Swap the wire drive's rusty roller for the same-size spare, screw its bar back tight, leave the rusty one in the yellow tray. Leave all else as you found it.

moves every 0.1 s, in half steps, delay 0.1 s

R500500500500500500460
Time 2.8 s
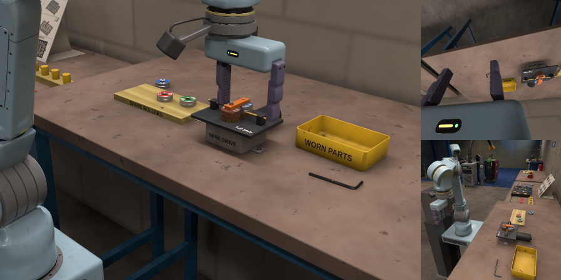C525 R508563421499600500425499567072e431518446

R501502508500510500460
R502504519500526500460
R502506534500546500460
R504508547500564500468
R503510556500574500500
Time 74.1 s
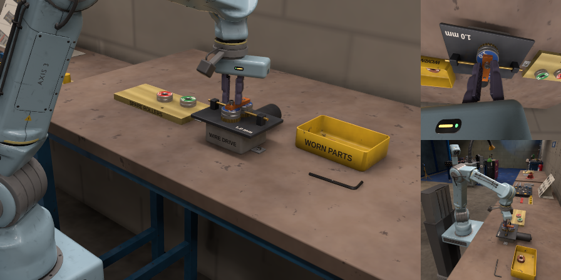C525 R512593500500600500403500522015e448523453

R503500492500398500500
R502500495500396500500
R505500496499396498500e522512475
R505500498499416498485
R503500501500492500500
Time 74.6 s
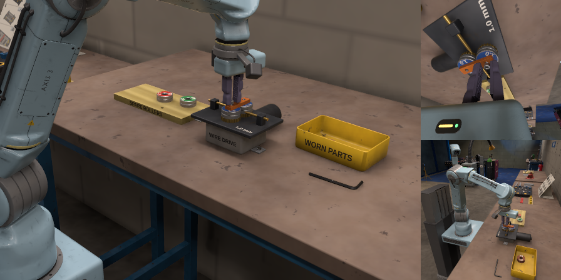C525 R513593498500600500428500431015e452525446

R498500505501570502500
R497500503501602502500
R498500505500606500500
R500500504500602500500
R500500504500602500500e491496515
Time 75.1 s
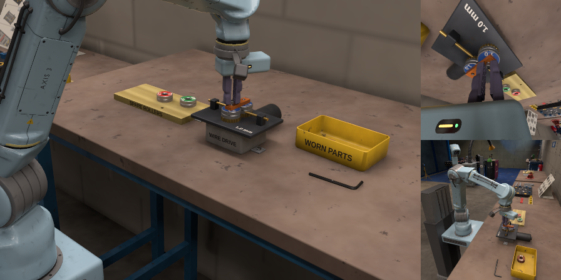C525 R513593499500600500404500474009e450524450

R502500505500602500500
R502500505500604500500
R504500505500604500500
R506500504502602499500
R506500504502602499500
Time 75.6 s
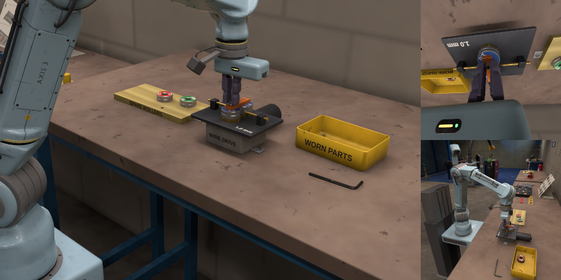C525 R513593500500600500424500565008e448523455

R507500501501602502500
R507500501501604502500e501500508
R508500499502604499500
R508500499502604499500
R507500497500602500500
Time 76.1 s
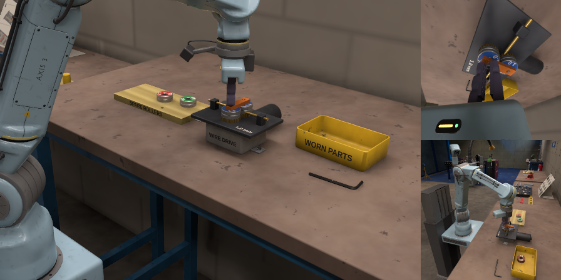C525 R513593501500600500502500600008e447522458

R506500495500600500500
R506500495500602500500
R506500493500604500500
R506500493500604500500e499500503
R503500492500602500500
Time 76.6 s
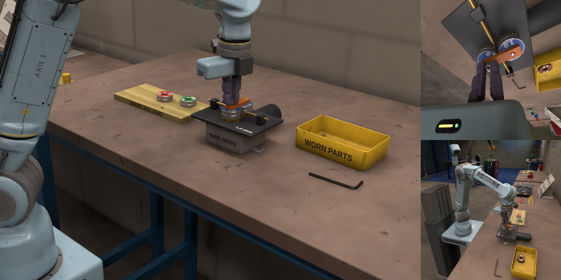C525 R515593500500600500589500546008e445522462

R503500492500602500500
R500500491500602500500
R499500492502604499500
R499500492500604500500
R497500493501602502500
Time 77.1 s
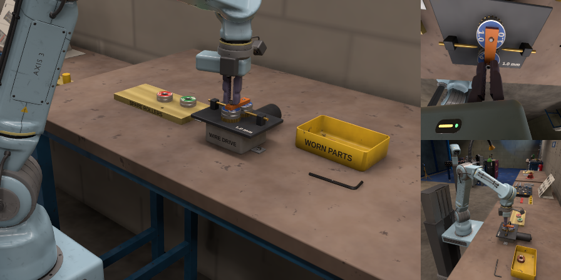C525 R515593499500600500588500452009e444522464

R497500493501602502500
R496500495500576500500
R498500496500536500500
hold
hold
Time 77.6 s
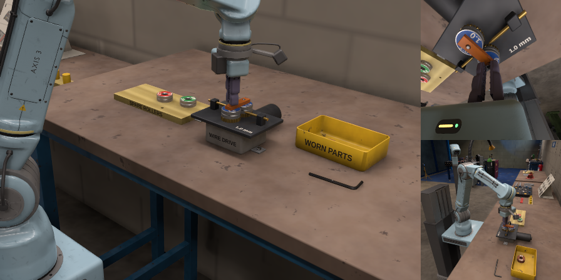C525 R515593499500600500533500406009e443521466

R501500497500456500510e507502490
R502500499498412501506
R504500498498396501500
R506500504500398500500
R505498502500398500500
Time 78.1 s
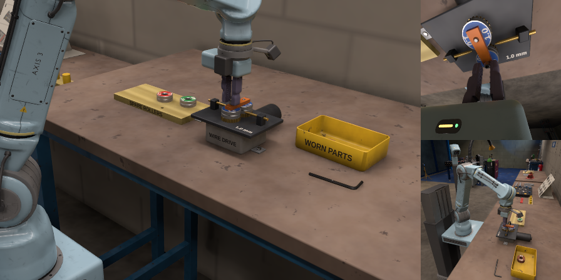C525 R515593499500600500576500434015e444522464

R502498505499398498500
R501500506499398498500
R498500505498398501500e509502487
R498500505498398501500
R498500505500398500500
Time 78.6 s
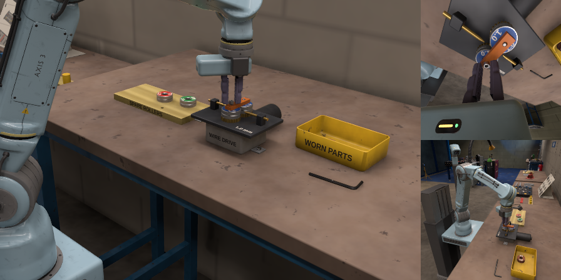C525 R515593500500600500597500526015e446522462

R496500506500398500500
R495500504497398499500
R495500502497398499500
R494500501500398500500e504502485
R496500500500400500500
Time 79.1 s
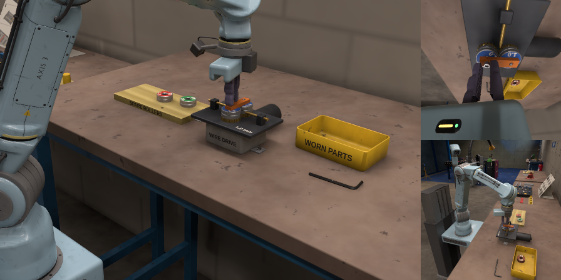C525 R514593501500600500532500595015e447522460

R495500498500398500500
R494500501500398500500
R494500496499398498500
R496500495499398498500e505500482
R496500495499398498500
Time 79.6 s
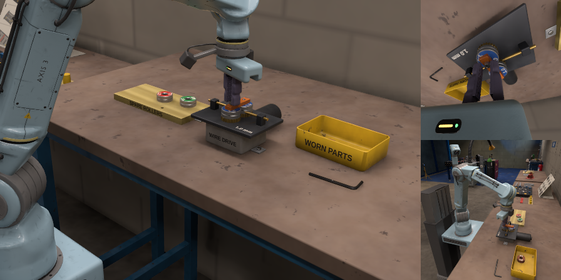C525 R513593501500600500448499586015e447523456

R498502495500398500500
R498500495498396501500
R499500494500396500500
R502500495500398500500e512506477
R502500495499398498500
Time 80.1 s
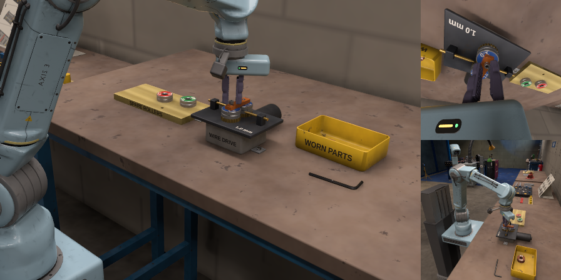C525 R512593499499600500400499495015e449523452

R504500494500396500500
R503500497500396500500e521512473
R504500500500442500485
R503500501500528500500
R498500505500586500500
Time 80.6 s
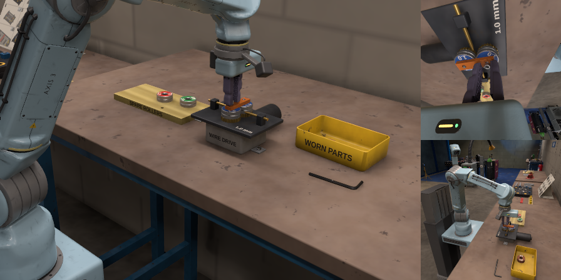C525 R513593498500600500438500422015e453526446

R498500505500604500500
R498500505500606500500
R500500504502604499500
R501500506502602499500e493496514
R502500505500602500500
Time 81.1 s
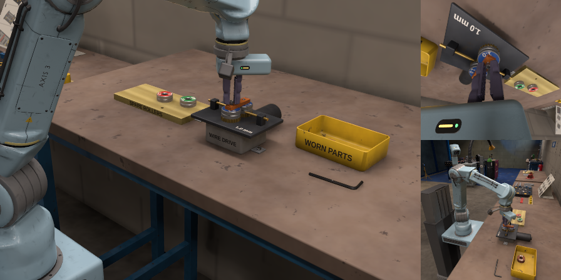C525 R513593499500600500400500501009e449523452

R504500505500602500500
R504500505500600500500
R506500504502602499500
R506500504502604499500
R507500501500604500500
